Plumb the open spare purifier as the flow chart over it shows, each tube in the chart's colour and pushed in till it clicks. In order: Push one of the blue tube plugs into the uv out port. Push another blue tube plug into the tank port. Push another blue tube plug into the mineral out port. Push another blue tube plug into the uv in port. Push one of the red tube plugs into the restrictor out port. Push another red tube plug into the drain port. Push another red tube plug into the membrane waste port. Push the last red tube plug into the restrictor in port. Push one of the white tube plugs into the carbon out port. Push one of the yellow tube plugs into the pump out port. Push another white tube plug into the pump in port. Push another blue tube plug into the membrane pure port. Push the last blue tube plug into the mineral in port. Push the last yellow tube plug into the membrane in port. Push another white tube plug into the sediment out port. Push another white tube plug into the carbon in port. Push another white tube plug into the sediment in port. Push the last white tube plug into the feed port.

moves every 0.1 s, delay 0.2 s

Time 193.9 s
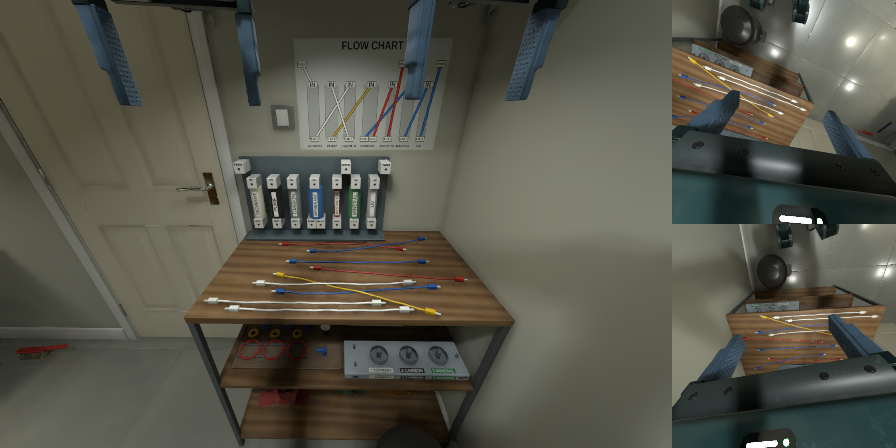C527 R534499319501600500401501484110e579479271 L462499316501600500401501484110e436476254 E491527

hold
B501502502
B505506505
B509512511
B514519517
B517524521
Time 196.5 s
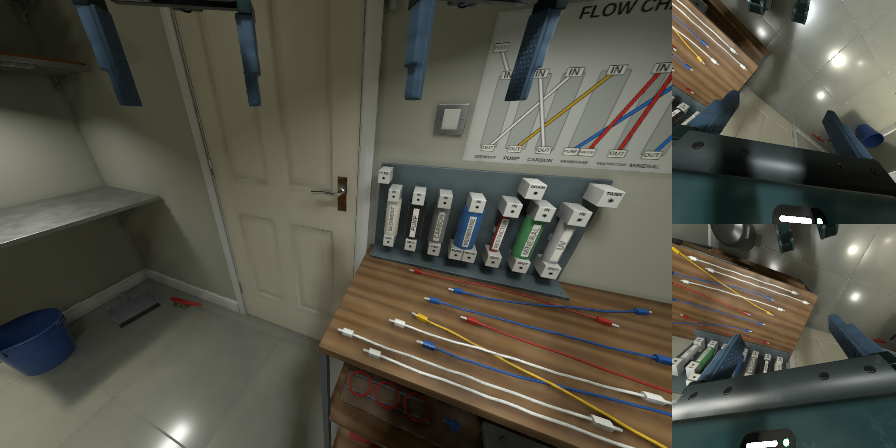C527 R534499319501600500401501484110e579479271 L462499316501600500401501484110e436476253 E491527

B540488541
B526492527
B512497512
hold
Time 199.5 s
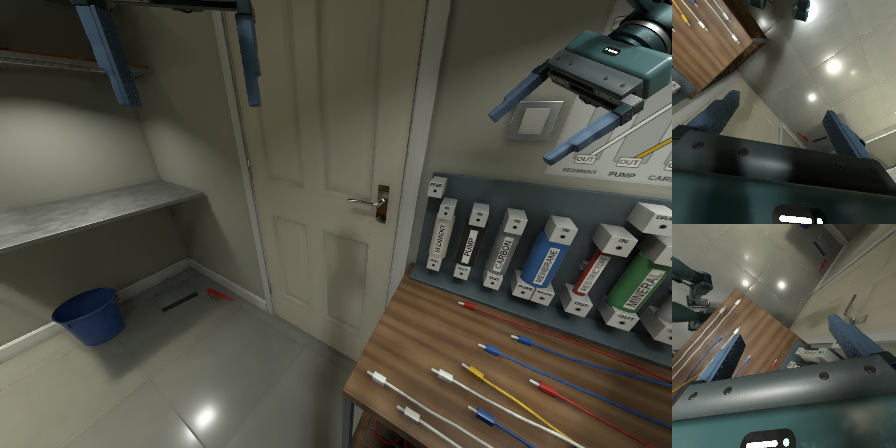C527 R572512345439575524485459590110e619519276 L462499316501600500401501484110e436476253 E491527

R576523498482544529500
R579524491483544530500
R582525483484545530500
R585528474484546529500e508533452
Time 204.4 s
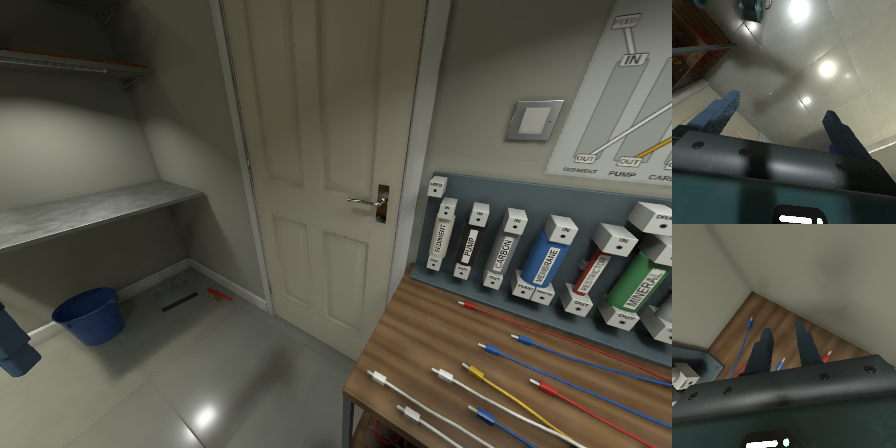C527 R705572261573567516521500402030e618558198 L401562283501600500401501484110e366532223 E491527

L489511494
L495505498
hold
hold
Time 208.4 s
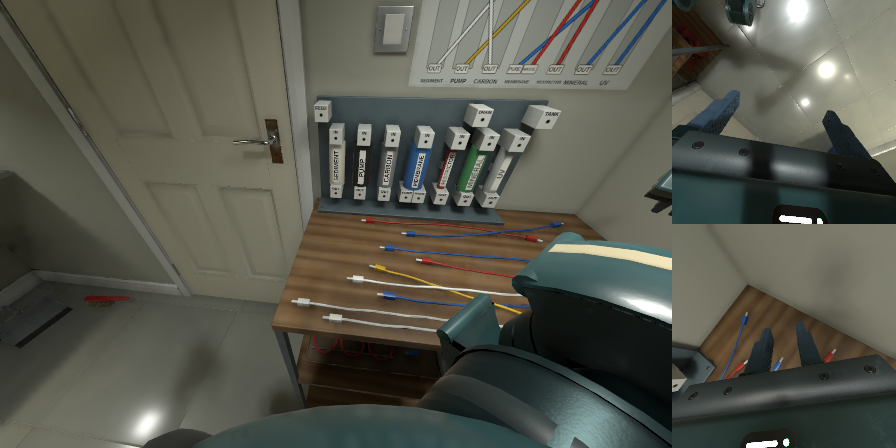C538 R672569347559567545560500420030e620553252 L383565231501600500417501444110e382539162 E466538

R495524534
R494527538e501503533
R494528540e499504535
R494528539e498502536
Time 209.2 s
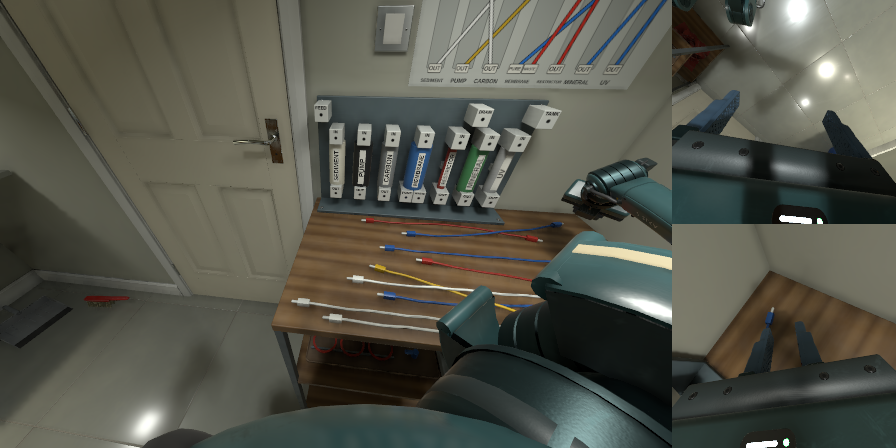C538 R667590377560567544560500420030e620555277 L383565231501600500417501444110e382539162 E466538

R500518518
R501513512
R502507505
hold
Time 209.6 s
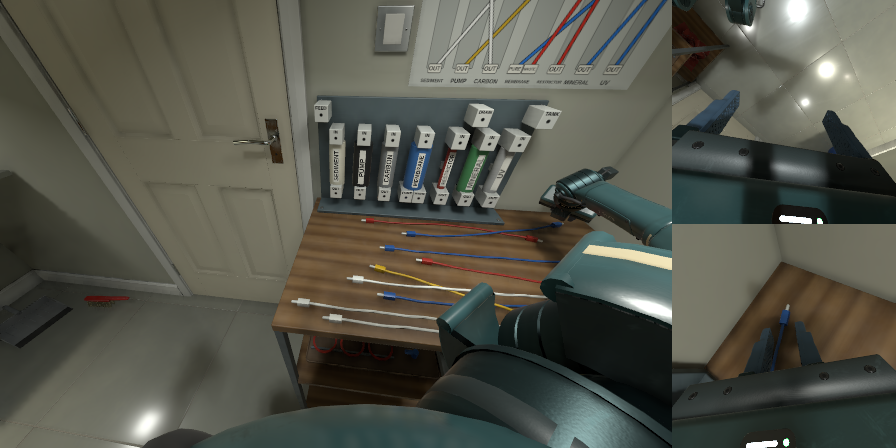C538 R667600387560567544559500419030e616552291 L383565231501600500417501444110e382539162 E466538

hold
R500500500
R501501501
R505506504500499500500
R511510507
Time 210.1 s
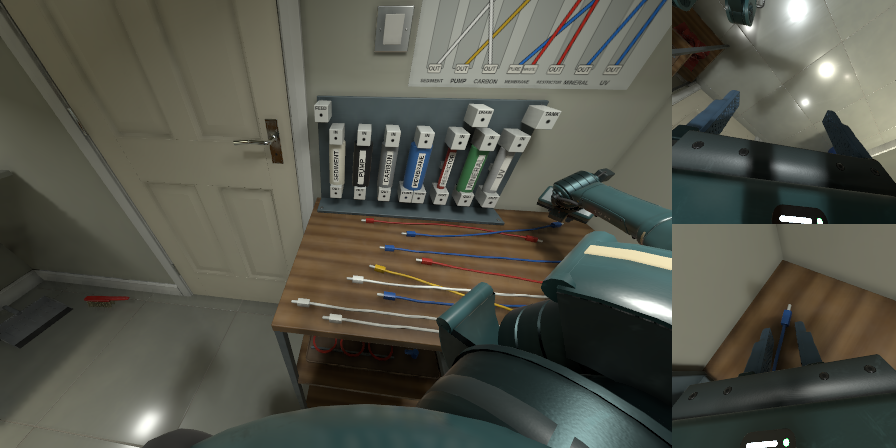C538 R667601388560567544559500419030e616552292 L383565231501600500417501444110e382539162 E466538

R515515510500499500500
R515519512500499500500
R513520510500499500500
R510517507
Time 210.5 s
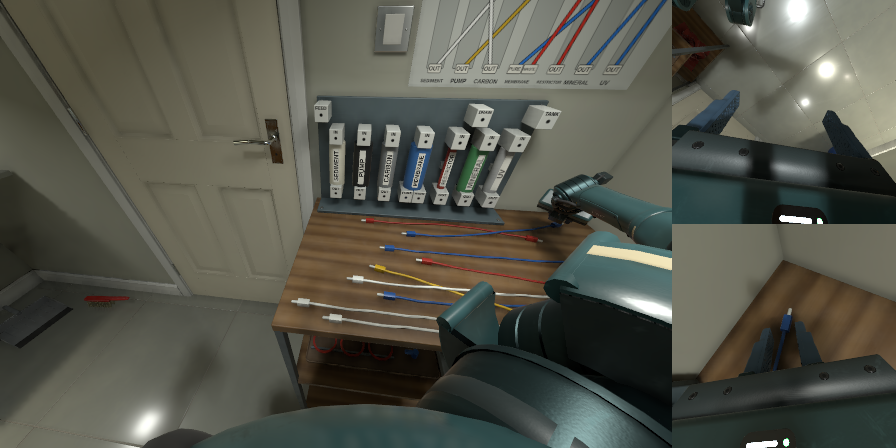C538 R671605391559567544560500420030e614551297 L383565231501600500417501444110e382539162 E466538

R507512505
R504509504
R501507501500500500500
hold
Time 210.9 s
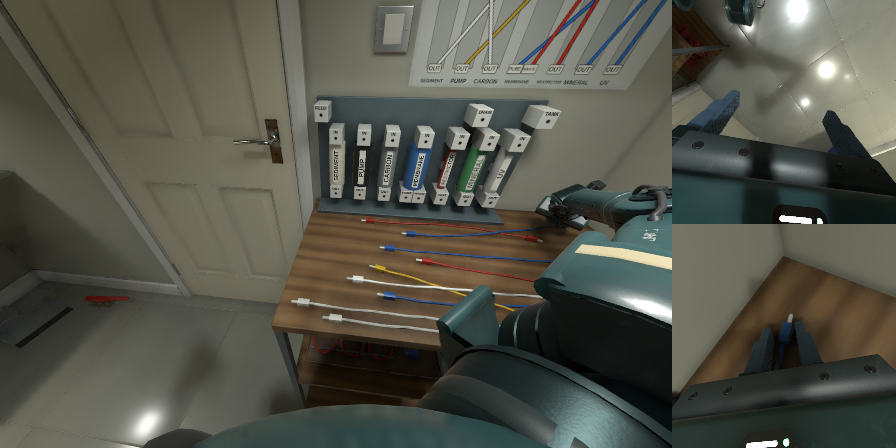C538 R676612394559567545561500421030e607546310 L383565231501600500417501444110e382539162 E466538

R499501499
R499501500500500501470
hold
hold
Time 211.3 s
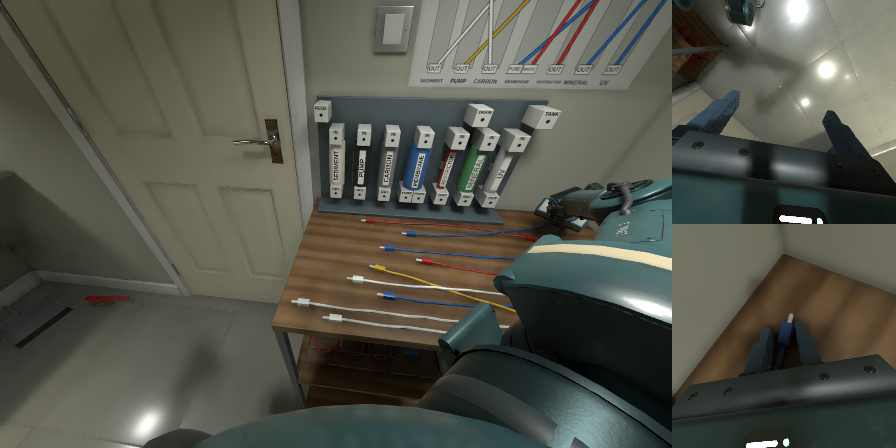C538 R677613394559567545561500421030e605546313 L383565231501600500417501444110e382539162 E466538

hold
hold
hold
hold
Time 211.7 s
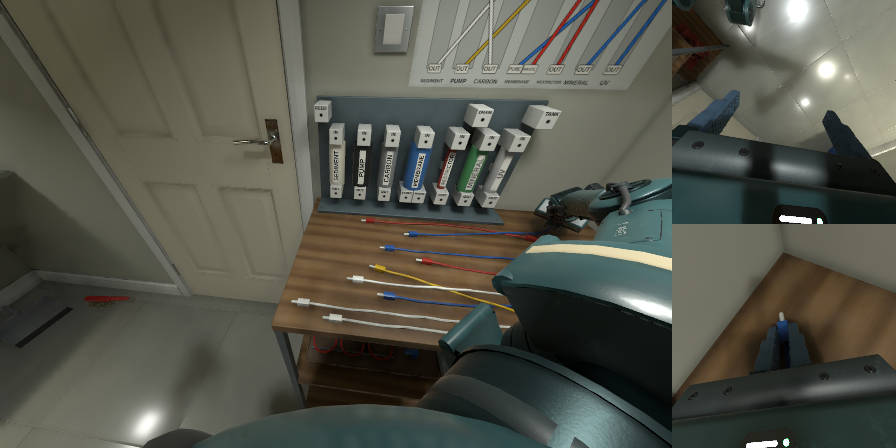C538 R677614394559567545561500421014e605546313 L383565231501600500417501444110e382539162 E466538

hold
R497495497
R493488496
R488483494500497500500e522503465
R479479492500492500500
R470476489500488499500
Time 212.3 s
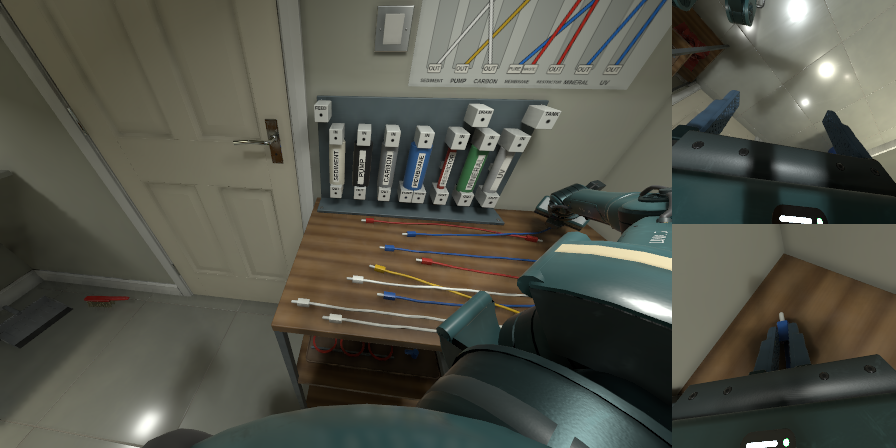C538 R674610393558567545561500421014e609547307 L383565231501600500417501444110e382539162 E466538

R462477488501484499500
R457482487501481499500e514503455
R455488487500481500500e509503460
R453491486500481500500e506502464
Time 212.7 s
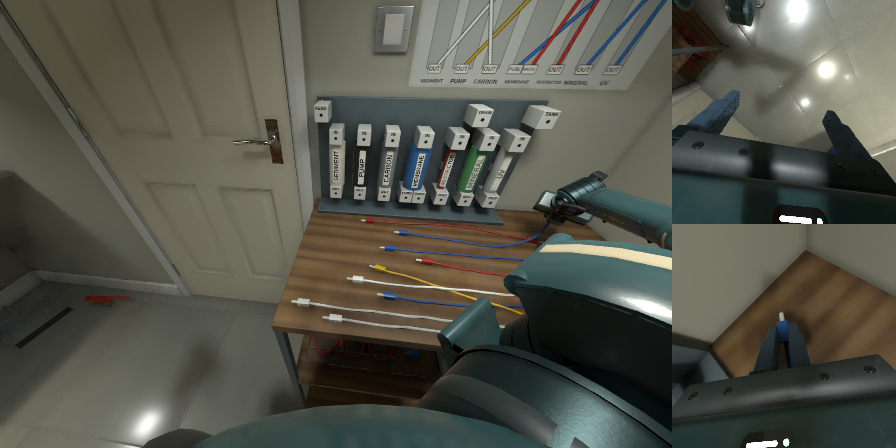C538 R658600388547566558578500437014e619548283 L383565231501600500417501444110e382539162 E466538

R451493487500480501500
R451495487500480501500
R451496488499481500500
R450497489499481500500
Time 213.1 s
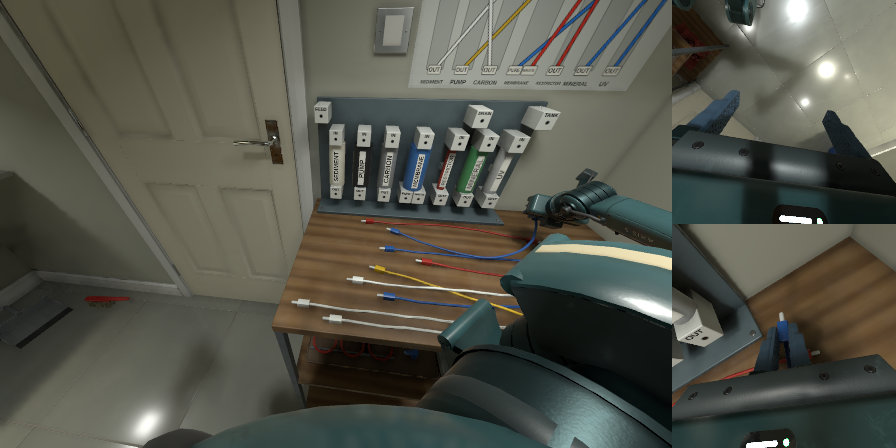C538 R641597382532566568590500457014e621549272 L383566231501600500417501444110e382539162 E466538

R451498493500481501500
R462501503500484501500e500499501
R482504519500490501500
R498505527
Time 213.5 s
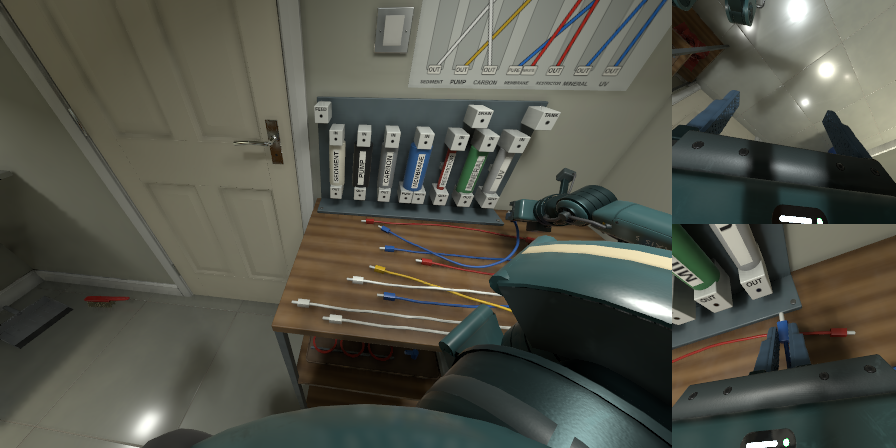C538 R620595378513566574599500483014e621546264 L383566231501600500417501444110e382539162 E466538

R503504524500499500500
R502501515
hold
R500500501500500500500
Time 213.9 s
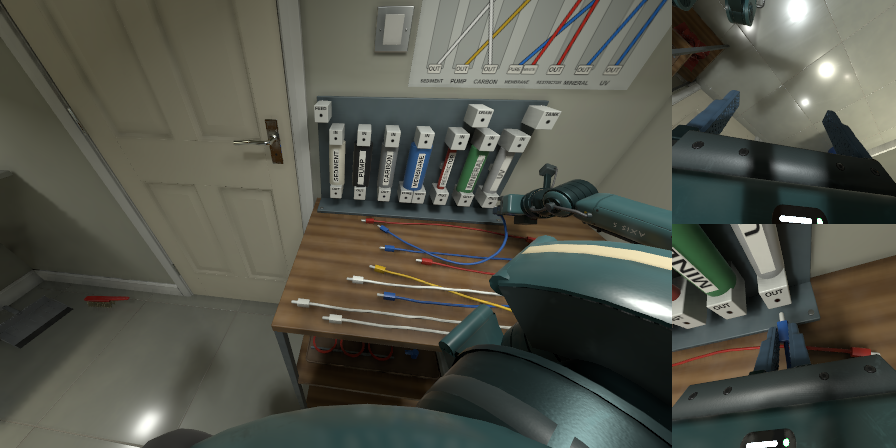C538 R619597388508566574599500489014e621546273 L383565231501600500417501444110e382539162 E466538

R500500500
hold
hold
R500501504499499500500
R499501508
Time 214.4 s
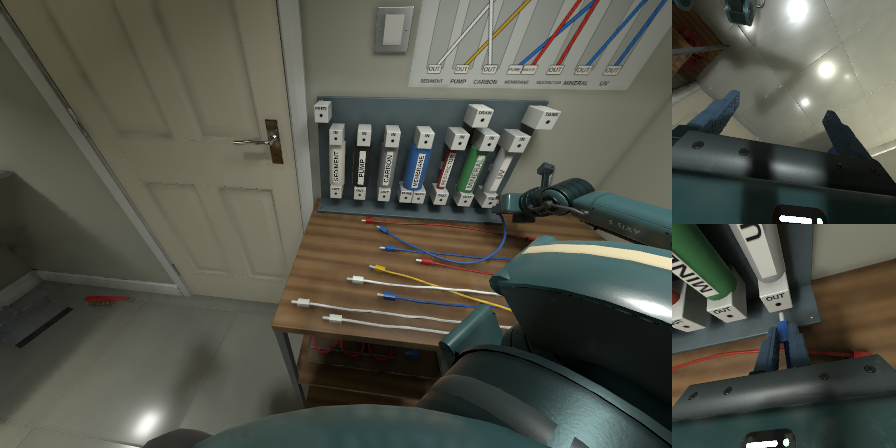C538 R619597389508566574599500489014e621546274 L383565231501600500417501444110e382539162 E466538

R499501509
R500501506
R501500506
R501500507
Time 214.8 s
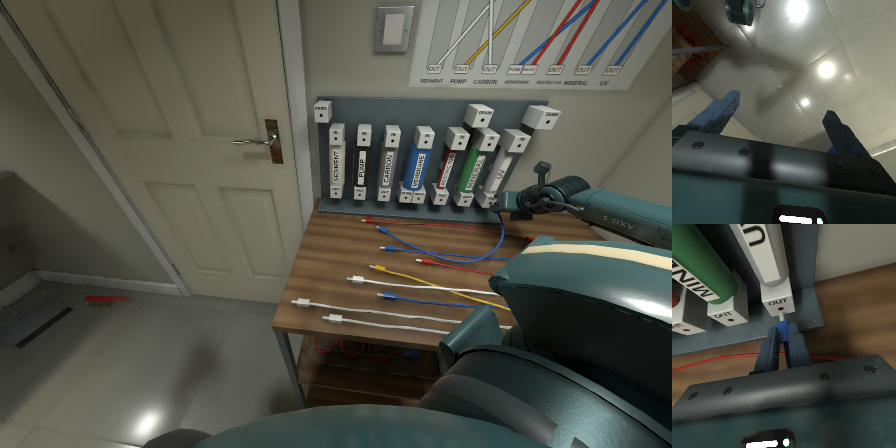C538 R619597392507567574600500490014e620545278 L383565231501600500417501444110e382539162 E466538

R501500508
R500500507
R500500506
hold
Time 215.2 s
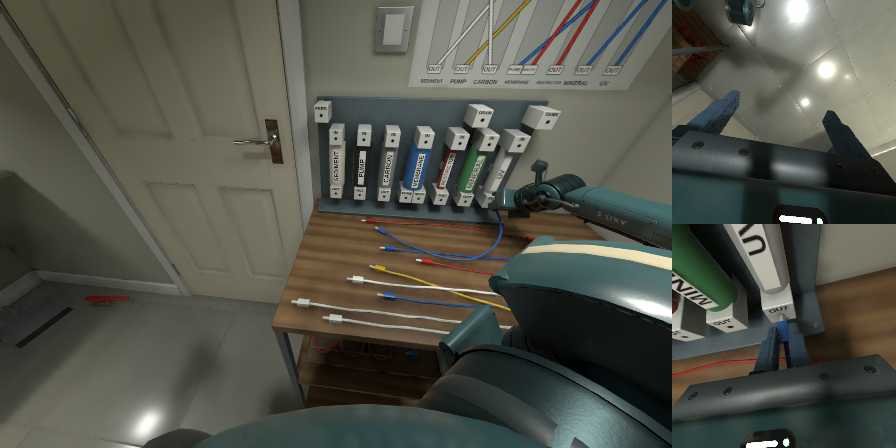C538 R619597394507567574600500490014e620545281 L383565231501600500417501444110e382539162 E466538

hold
hold
hold
R500500507501500500500
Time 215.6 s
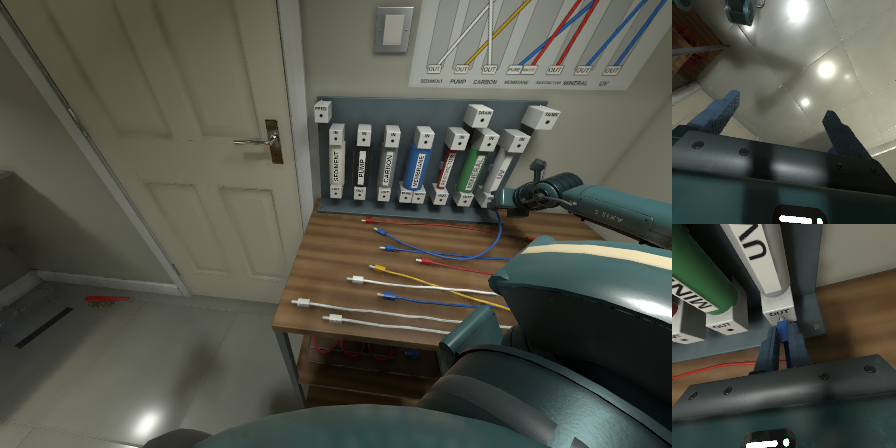C538 R619597395507567574600500490014e620545281 L383565231501600500417501444110e382539162 E466538

R501500511
R501500512
R501500513
R501500514
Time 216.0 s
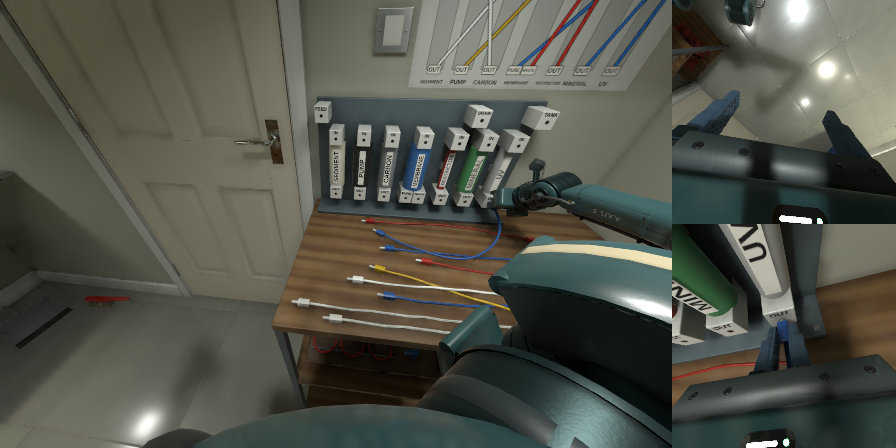C538 R619597396507568573599500490014e620545283 L383565231501600501417501444110e382539162 E466538

R501500511
R501500512
R501499512501500500500
R501499513
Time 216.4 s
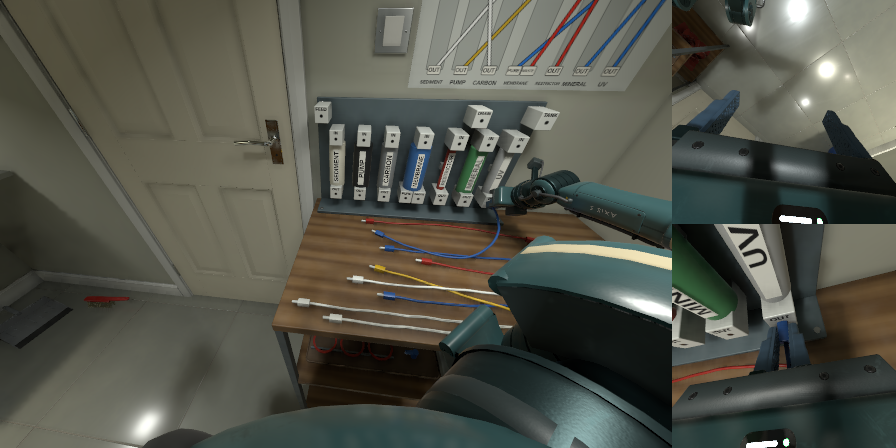C538 R619597397507568573599500490014e619545284 L383565231501600501417501444110e382539162 E466538

R501499514502500500500
R501498514502500500500
R501498515
hold
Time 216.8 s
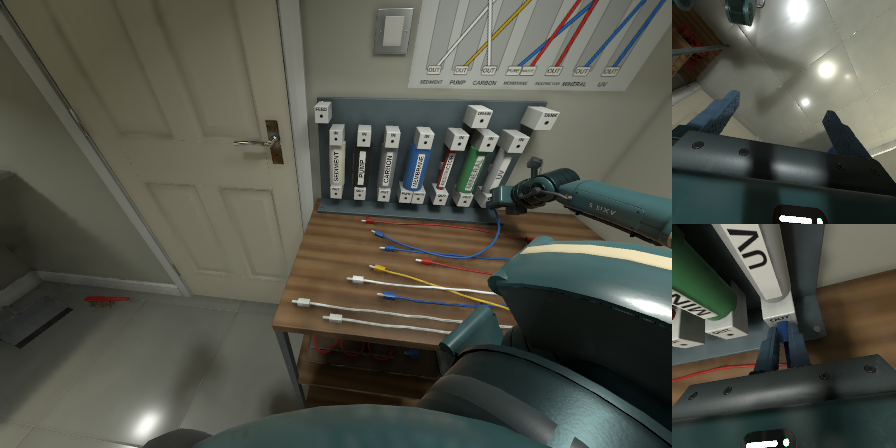C538 R619597397507570571599500490014e619545285 L383565232501600501417501444110e382539162 E466538

R501498514
R500499506505499499500
R499499498506499499500
R499500497
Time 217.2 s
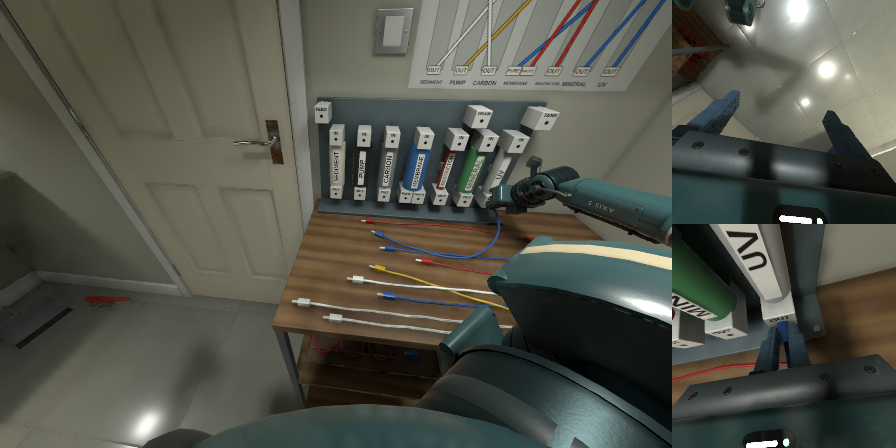C538 R619597397507571570599500490014e619545285 L383565231501600501417501444110e382539162 E466538

hold
R498499498
hold
R498499498501500500510
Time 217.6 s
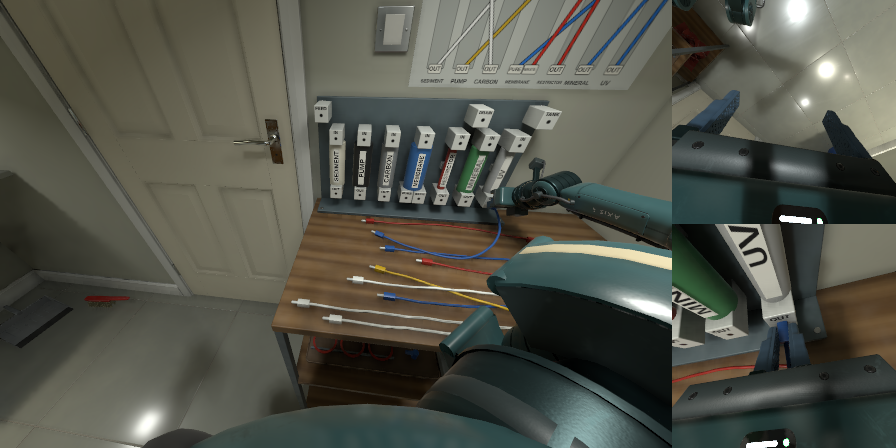C538 R619597396508567573599500490014e619545282 L383565231501600500417501444110e382539162 E466538

R499500498 L500500499
R500499497
R500493492e502502490
R498486485e503503483
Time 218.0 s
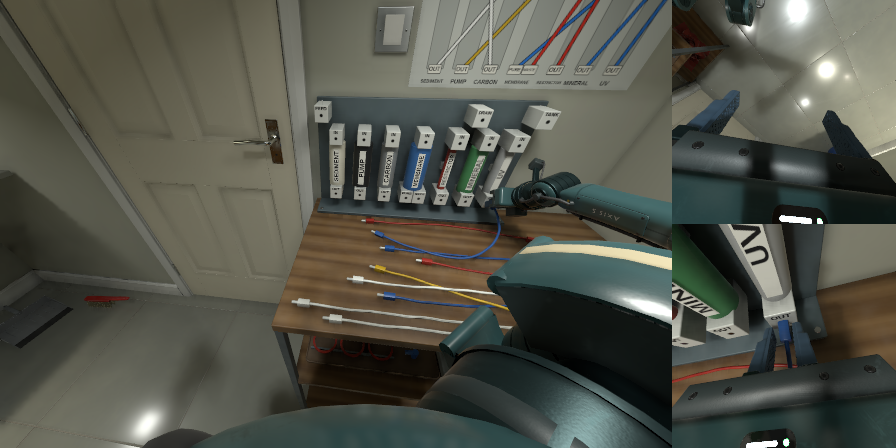C538 R619597396508567574599500490024e620545282 L383565231501600500417501444110e382539162 E466538

R497483475
R497484469
R498487473
R498488482
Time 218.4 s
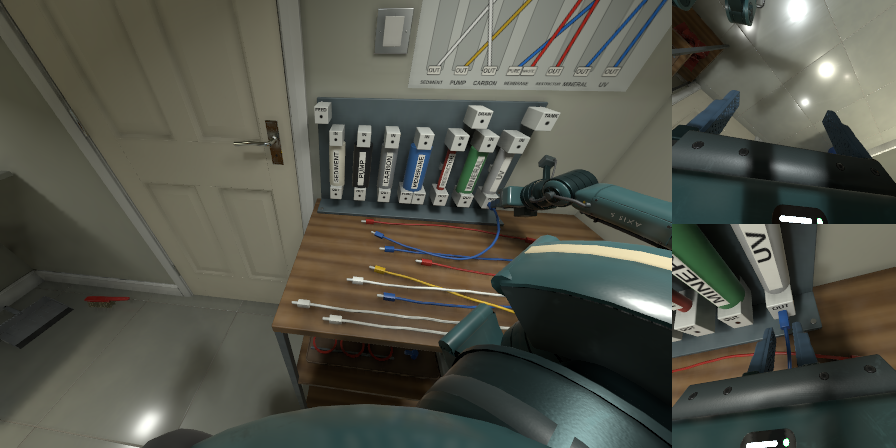C538 R618592388508567574599500490024e621546275 L383566231501600500417501444110e382539162 E466538

R498492491
hold
hold
hold
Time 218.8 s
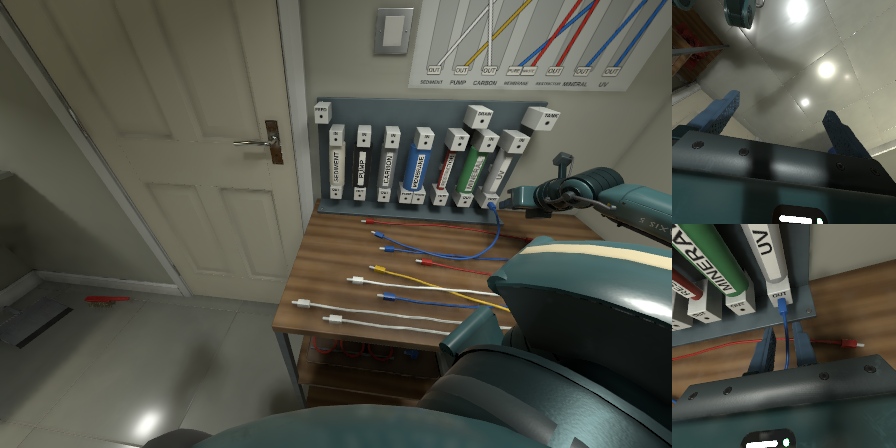C538 R617588381508567574599500490024e622545266 L383566231501600500417501444110e382539162 E466538

hold
B500501499
B502503491
B506508476
B510513458
B514517444
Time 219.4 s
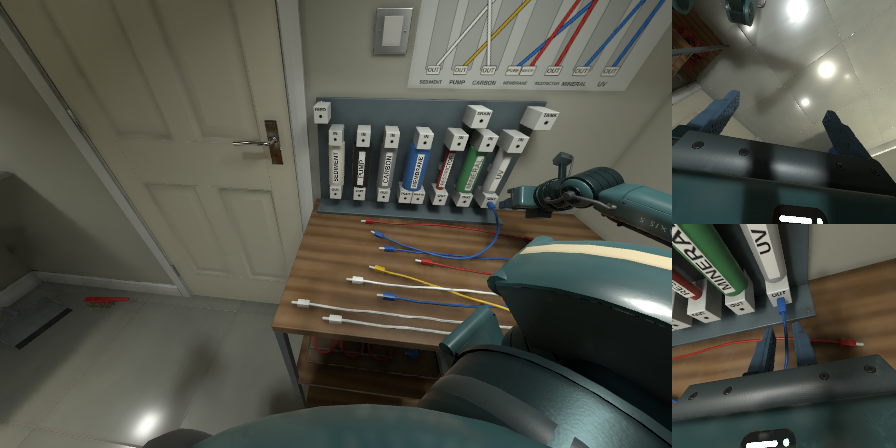C538 R617588381507567574599500490024e621545266 L383566231500600500417501444110e382539162 E466538

B516520436
B517521433
B517520435
B515517442
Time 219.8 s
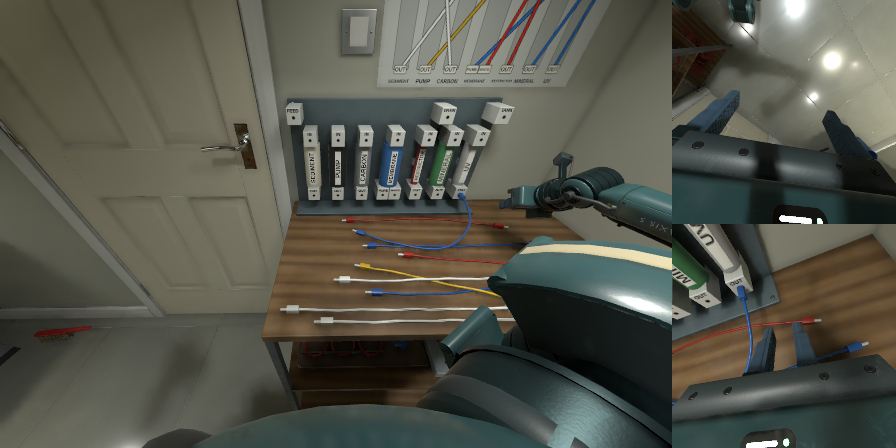C538 R617588381508567574599500490024e621545266 L383566231500600500417501444110e382539162 E466538

B512514454
B508509469
B503504486
hold
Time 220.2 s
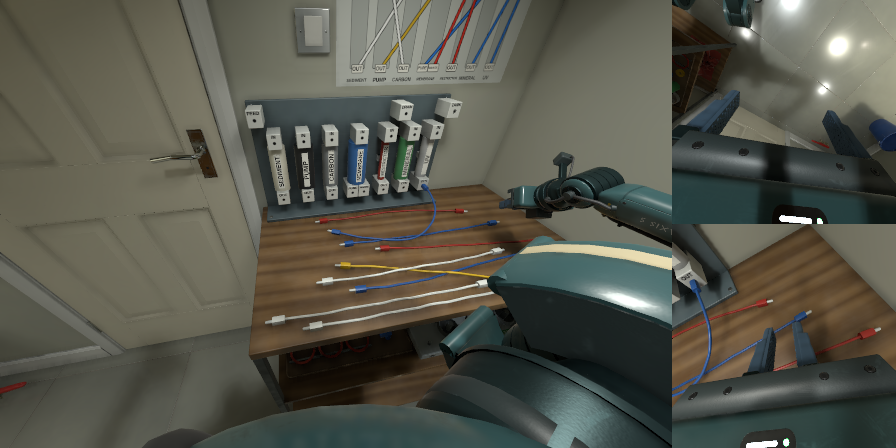C538 R618588381507567574599500490024e622545266 L383566231501600500417501444110e382539161 E466538

hold
hold
hold
hold
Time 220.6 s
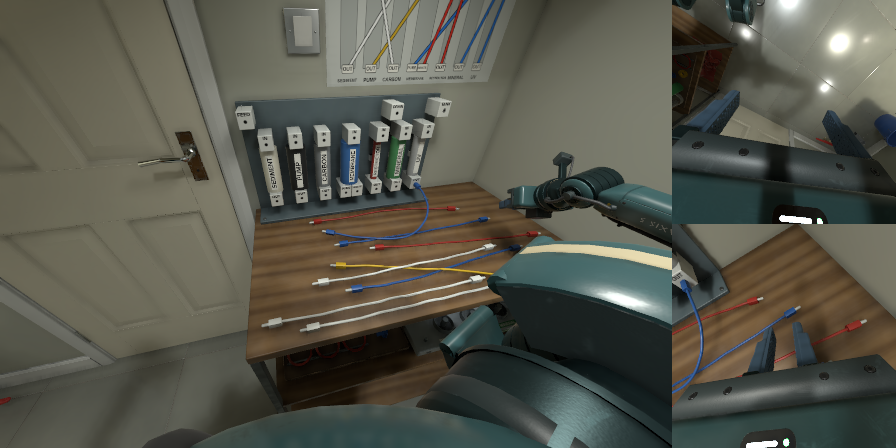C538 R617588381507567574599500490024e621545266 L383566231501600500417501444110e382539162 E466538

R488501498500498500503
R475501495500496500500
R464502493500492500500
R456503491500488500500
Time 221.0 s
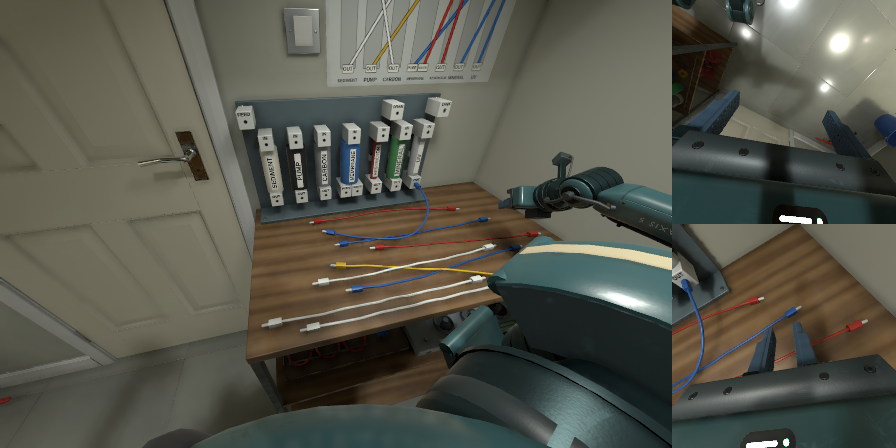C538 R614588381506567574600500492027e621545266 L383566231501600500417501444110e382539161 E466538

R449503490500485500500e500500498
R445503490500484500500e500502501
R443503490500483500500e500501505
R443503490500483500500e500500508
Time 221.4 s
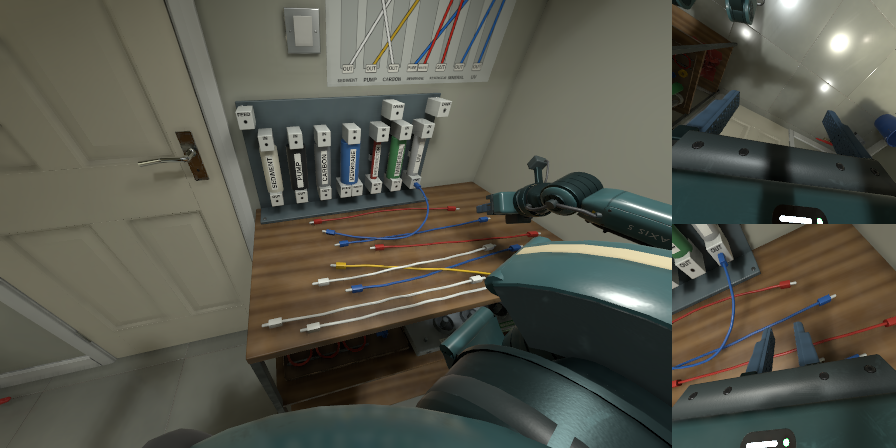C538 R597589377495567574600500507027e622544265 L383566231501600500417501444110e382539162 E466538

R444503490499483500500e500500512
R444504490499484500500
R443504491500484500500
R443504491500483500500
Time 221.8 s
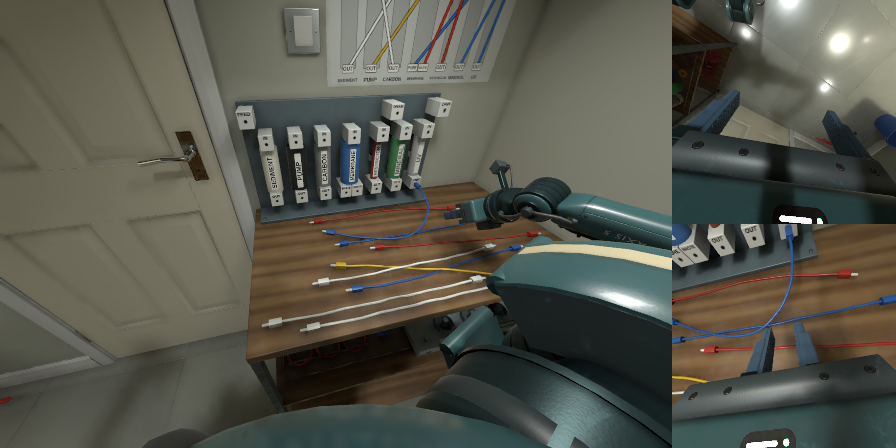C538 R573590373477567571595500531027e621545268 L383566231501600500417501444110e382539162 E466538

R444504491500483500500
R444504492500484500500
R444504493500484500500e491502536
R443505494499484501500e488502540
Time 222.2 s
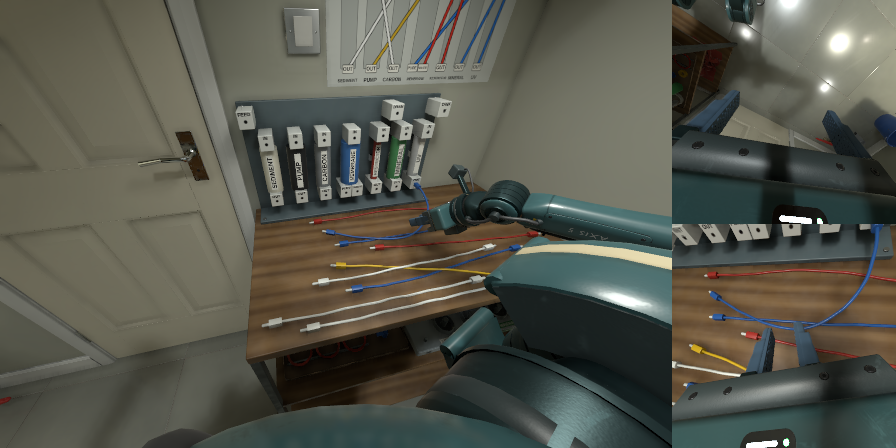C538 R546592368459567562583499556027e620544283 L383566231501600500417501444110e382539162 E466538

R443504496500483501500e484500543
R445505498500484500500e480499545
R450508507500484500500
R458511517500485500500
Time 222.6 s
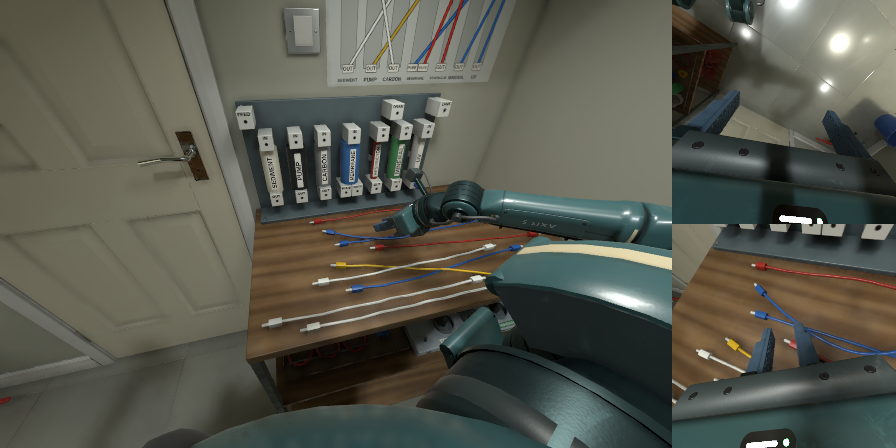C538 R521594366445567550567500574027e613544301 L383566231501600500417501444110e382539162 E466538

R472514525500487500500
R485517527500489500500
R492518521500493500500
R494516513500496500500
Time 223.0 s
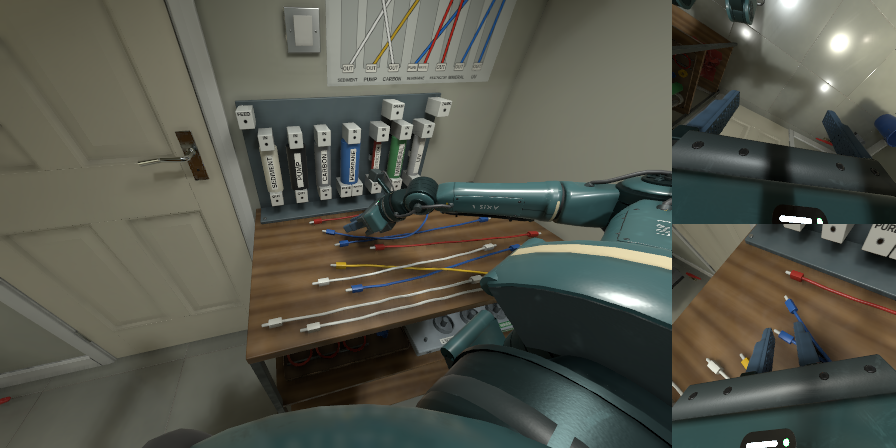C538 R506599373436567537550500587027e602544316 L383566231501600500417501444110e382539162 E466538

R496509505
hold
hold
R492504505
